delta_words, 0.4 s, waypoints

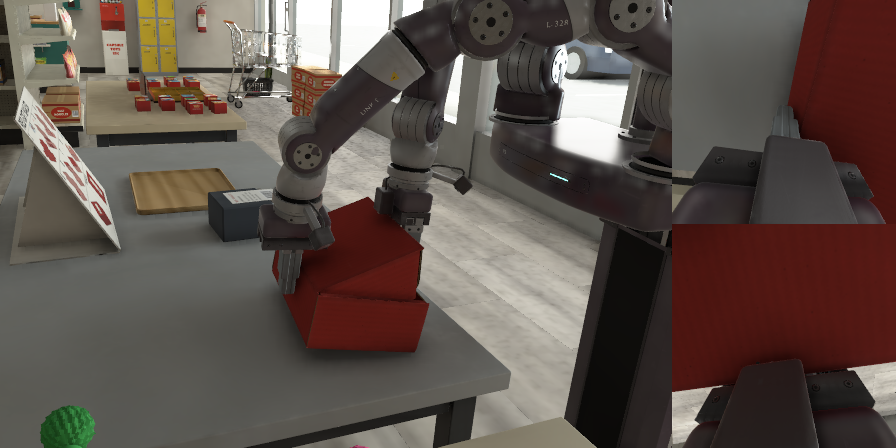R 113 383 896, -7 100 -2, -27 0 96, 64. L -58 398 821, -10 98 16, 96 6 28, 0. Base. Camera 472, 1 34 94, 100 -4 0

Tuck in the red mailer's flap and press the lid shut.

R left 2 down 6 near 1 tipaway 0 L left 2 up 11 near 4 tipaway 1 open 1 B500500500
